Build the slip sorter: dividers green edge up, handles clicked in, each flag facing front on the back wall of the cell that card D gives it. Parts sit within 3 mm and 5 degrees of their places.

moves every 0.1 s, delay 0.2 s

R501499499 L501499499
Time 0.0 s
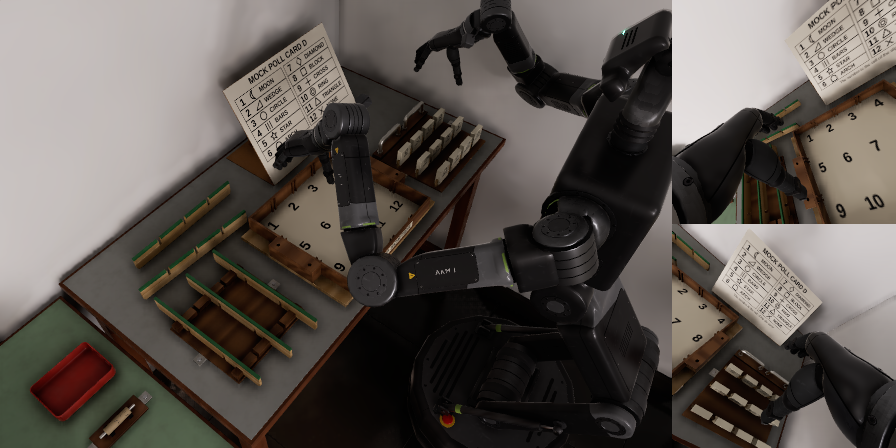C550 R566711552500600500415500553096t515488623i521606624m504606625r487607622l472604602e636721555 L485718472500600500585500447096t515512623i521394624m504394625r487393622l472396602e520713394

hold
Li501500500r500511501l500502501
Li502500500m501500500r500542494l502524507
Li502500500m502500500r502563467l506554496
Lr503551448l507561468
Ll505539455
Ll501511465
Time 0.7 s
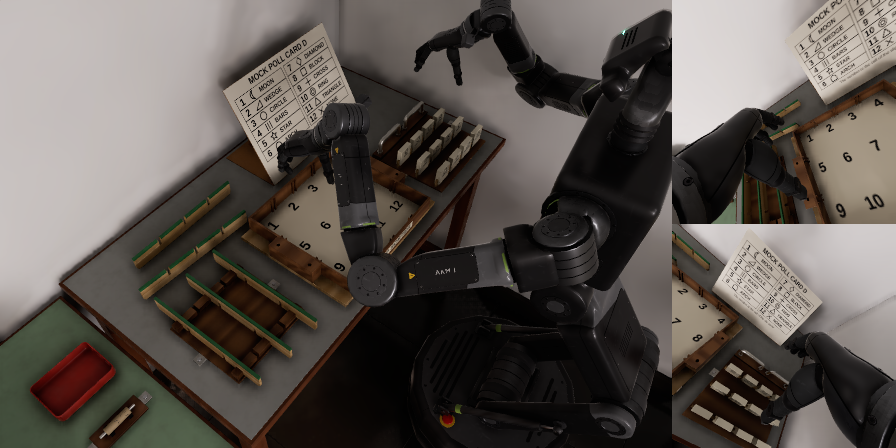C550 R566711552500600500415500553096t515488623i521606624m504606625r487607622l472604602e636721555 L485718472500600500585500447096t515512623i523395624m505394625r488449603l476437606e520713394

Ll500499484
Lr500500495l500499494
Ll501500497
Ri501500500r500489501l500498501
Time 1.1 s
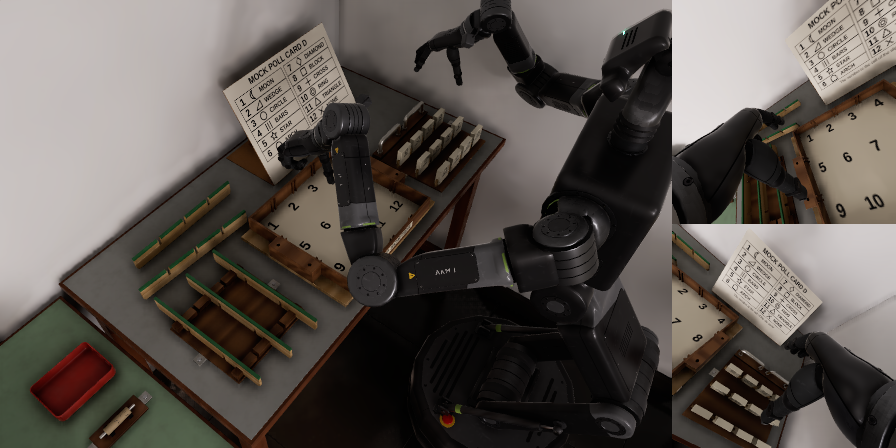C550 R566711552500600500415500553096t515488623i521606624m504606625r487607622l472604602e636721555 L485718472500600500585500447096t515512623i523394624m506394625r490460570l478461561e520713394

Ri502500500m501500500r500458494l502476507
Ri502500500m502500500r502437467l506446496
Rm502500500r503449447l507439468
Rr502476456l505461455
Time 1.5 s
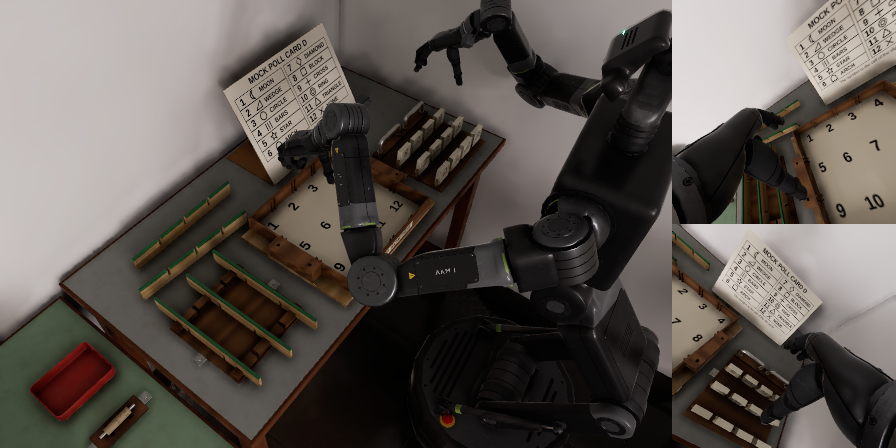C550 R566711552500600500415500553096t515488623i522605624m504606625r487577620l473589608e636721555 L485718472500600500585500447096t515512623i523394624m506394625r490460566l479461560e520713394

Rl501488464
Rr500500496l500500486
Rr500500498l501500497
Rr500500498l501500498 B501503498
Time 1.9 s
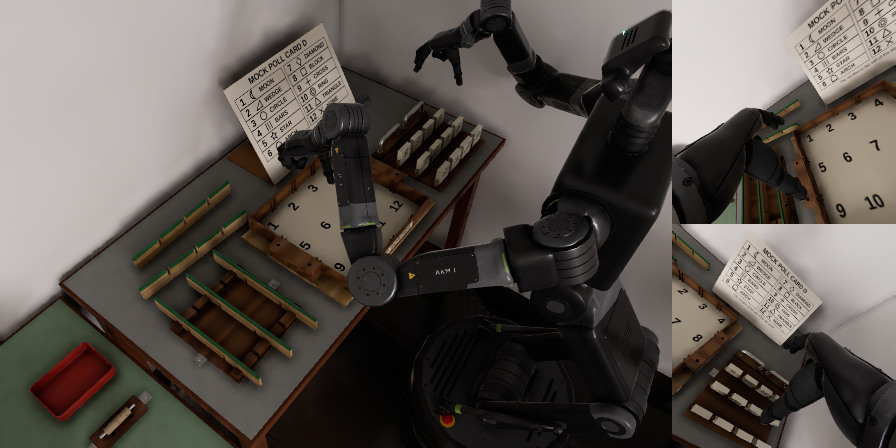C550 R566711552500600500415500553096t515488623i523606624m506606625r490539570l478538564e636721555 L485718472500600500585500447096t515512623i523394624m506394625r490460566l479461560e520713394

B504512491
Rr500500498 B509525482
Rl500500499 B514537474
Rr500501499l500501499 B519547467
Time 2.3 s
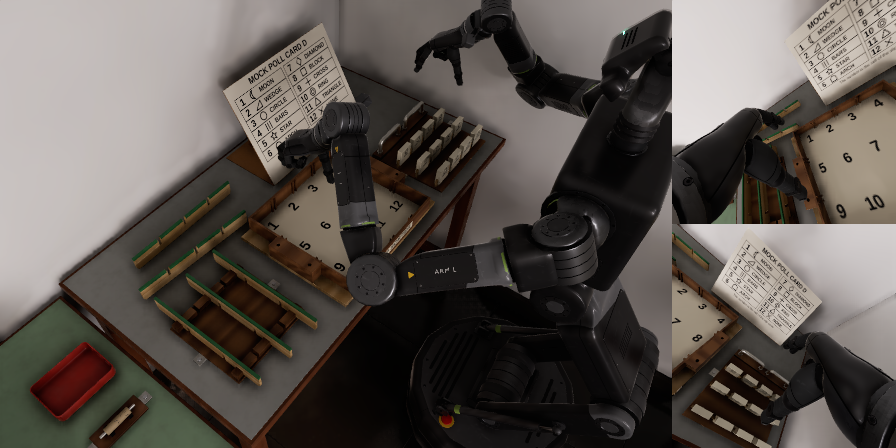C550 R567711551500600499417500556096t515488623i523606624m506606625r490539568l479538561e635721551 L483718473500600499583500444096t515512623i523394624m506394625r490460566l479461560e515713394

Rr500501499 B522555462
Rl500501499 B523560458
B524560457
B524559458
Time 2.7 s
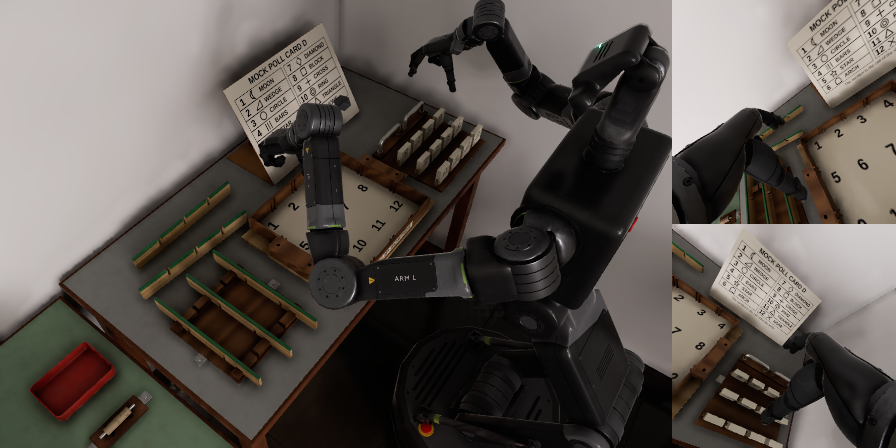C550 R558711543500600500423500564096t515488623i523606624m506606625r490540567l479539560e627721537 L467718474500600500577500436096t515512623i523394624m506394625r490460566l479461560e492713393

B522556461
B519549465
B515539472
B511529480
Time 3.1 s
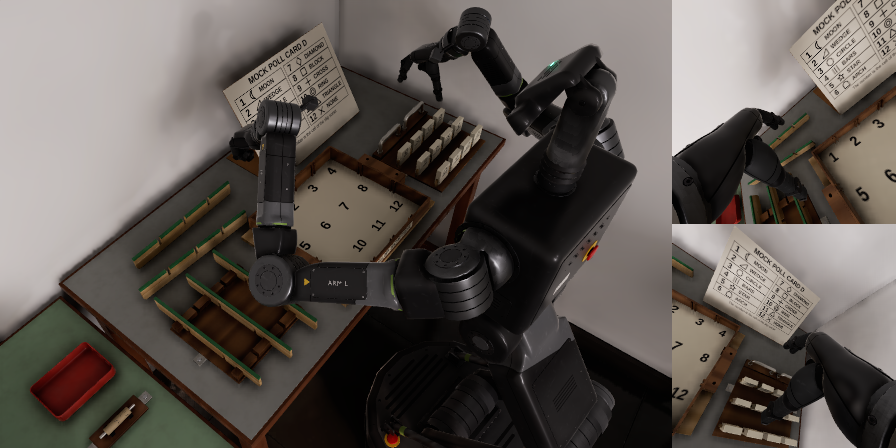C550 R550711536500600500431500572096t515488623i523606624m506606625r490540567l478539560e619721522 L452719478500600500569499428096t515512623i523394624m506394625r490460566l479461560e467713395

B506517488
hold
hold
hold
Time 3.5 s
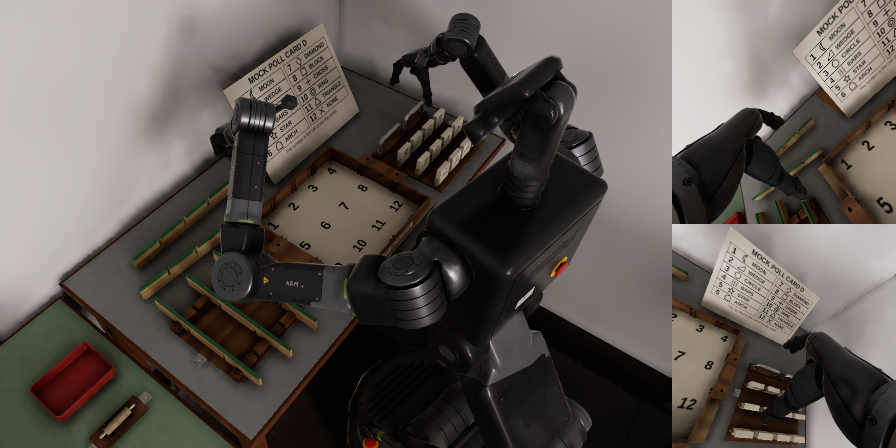C550 R548711534500600500434500575096t515488623i523606624m506606625r490540567l478539560e616721517 L447718480500600500566499425096t515512623i523394624m506394625r490460566l479461560e459713396

hold
hold
hold
hold
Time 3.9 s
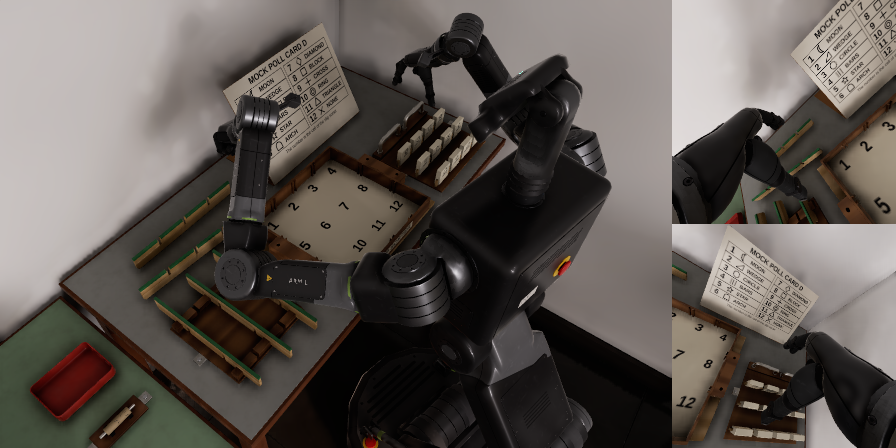C550 R549711534500600500434500575096t515488623i523606624m506606625r490540567l478539560e616721517 L448718480500600500566500425096t515512623i523394624m506394625r490460566l479461560e459713396

hold
hold
R501501499 L501501499
R500507499e500507501 L500507499e503513504
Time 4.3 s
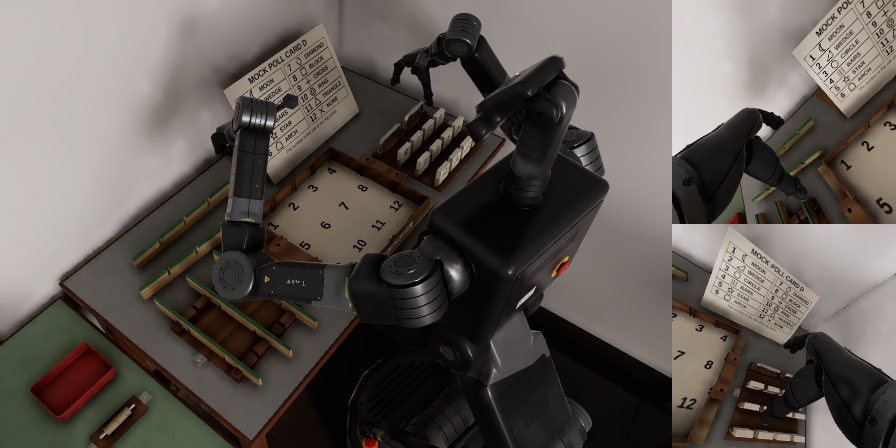C550 R548711534500600500434500575096t515488623i523606624m506606625r490540567l478539560e616721517 L447718480500600500566500425096t515512623i523394624m506394625r490460566l479461560e459713396

R500516499e500516502 L499517499e504525507
R500525499e501524503 L500526500e504534508
R500529500e503526503 L500529500e503536506
R500528500e504524504 L501528499500500500500e503535506
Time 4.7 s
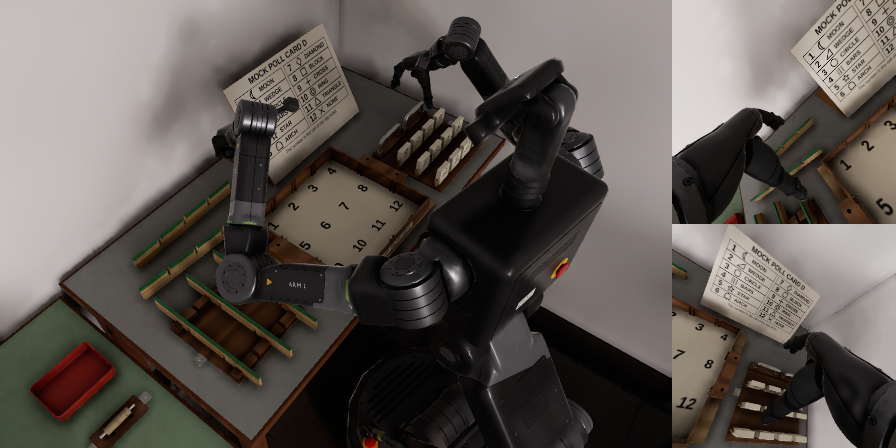C550 R548716534500600500434500575096t515488623i523606624m506606625r490540567l478539560e616727517 L447723480500600499566499425096t515512623i523394624m506394625r490460566l479461560e460722398

R501524499e502522505 L501524499e502532507
R501521499500500500500e501520506 L501521499e501530507
R500519498e500519507 L500519499e500528508
R500513498e497516509 L500513498e499526510
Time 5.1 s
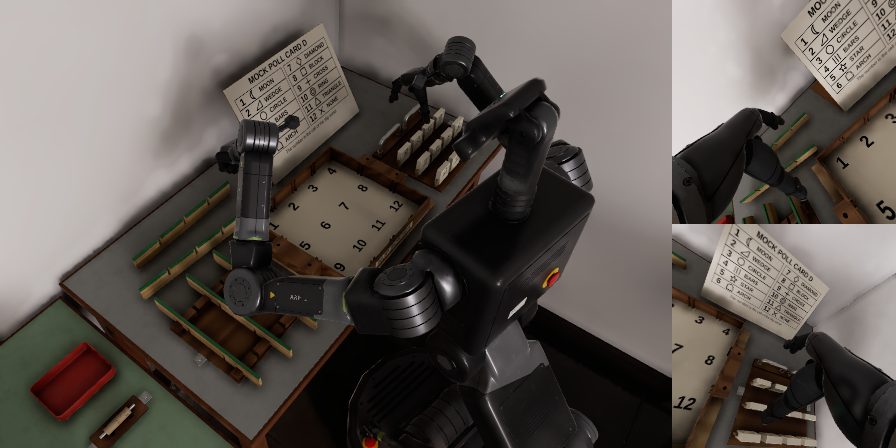C550 R548727534500600500434500575096t515488623i523606624m506606625r490540567l478539560e618736519 L447734480500600499566499425096t515512623i523394624m506394625r490460566l479461560e461735400

Le501516509
R501499499
L501496499
hold
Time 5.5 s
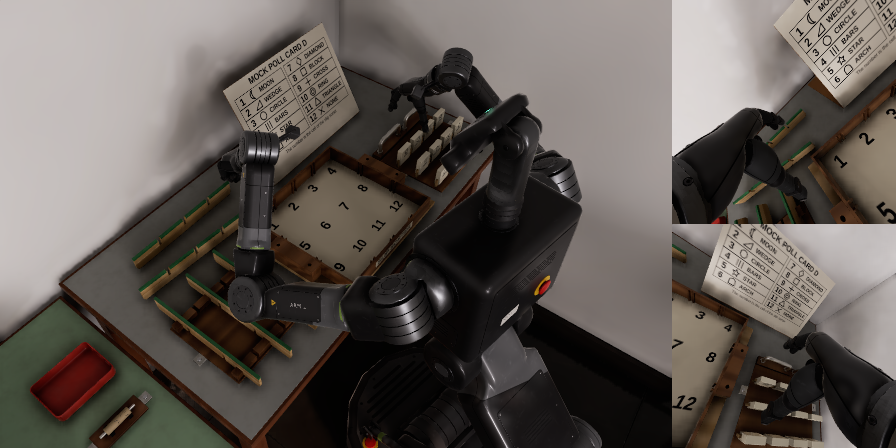C550 R548731534500600500434500575096t515488623i523606624m506606625r490540567l478539560e617740522 L447739480500600500566499425096t515512623i523394624m506394625r490460566l479461560e461742403

hold
hold
hold
L501500502500501500500
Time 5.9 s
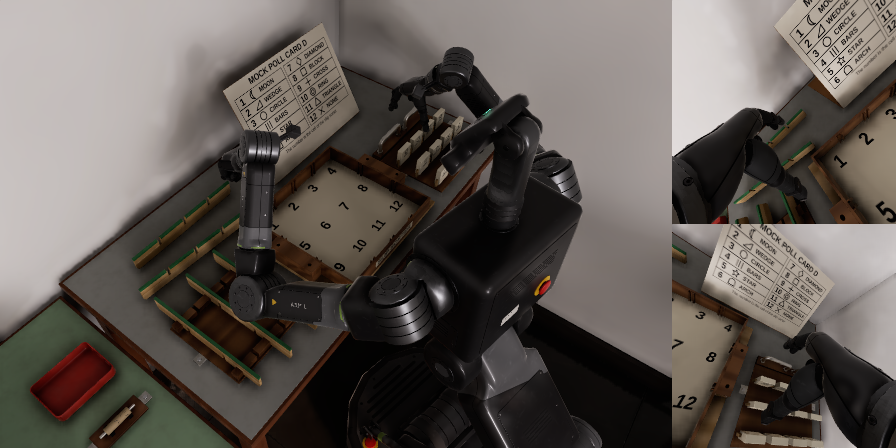C550 R548731534500600500434500575096t515488623i523606624m506606625r490540567l478539560e617740521 L447738480500600499566499425096t515512623i523394624m506394625r490460566l479461560e461742403

L502501506500502501500e497495501
L503503511499504501500e495490501
L503505516498505501500e493485501
L503508519497506500500e492482502
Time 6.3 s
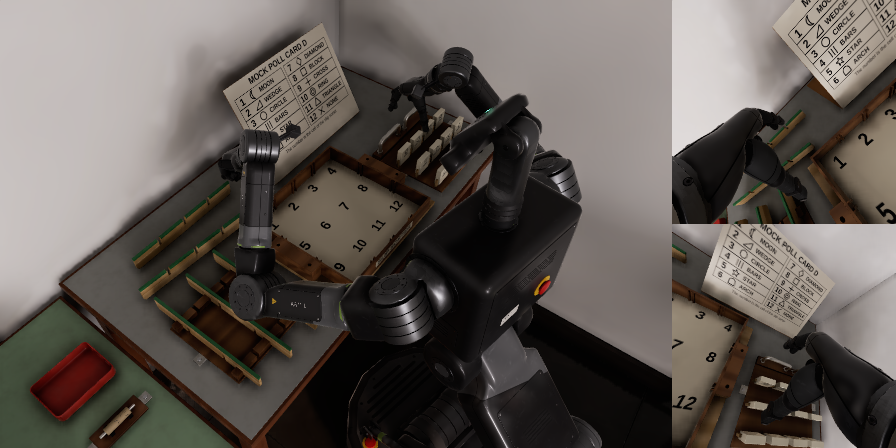C550 R548732534500600500434501575096t515488623i523606624m506606625r490540567l478539560e617740521 L448739483499600499564499423096t515512623i523394624m506394625r490460566l479461560e460740403

L501511520497506500500e491479501
L498514520497506500500e491476500
L493515518497504499500e491473499
L487518514497502499500e490471498
